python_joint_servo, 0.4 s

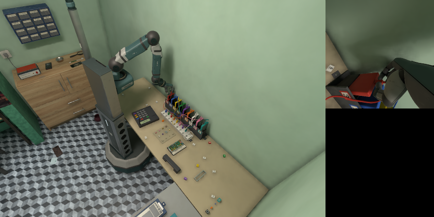R joints 37 51 133 -50 -39, 411 -277 169, -2 -46 -89, 99 -12 4, 0, tips 17 36 106, 18 58 109, 7 45 63. Torso joints 806. Base. Camera -541 -1028 1249, 51 46 -73, 68 -73 1
arm.servo_j([0.647, 0.891, 2.314, -0.877, -0.679])
arm.gripper.move(0.000)
arm.move_thumb(0.017, 0.036, 0.106)
arm.move_index(0.018, 0.058, 0.109)
arm.move_middle(0.007, 0.045, 0.063)
torso.move(0.806)
base.move(0.000, 0.000, 0.000)

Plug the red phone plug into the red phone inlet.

arm.servo_j([0.646, 0.888, 2.315, -0.876, -0.681])
arm.move_thumb(0.021, 0.060, 0.089)
arm.move_index(0.024, 0.033, 0.090)
base.move(0.000, 0.000, -0.001)
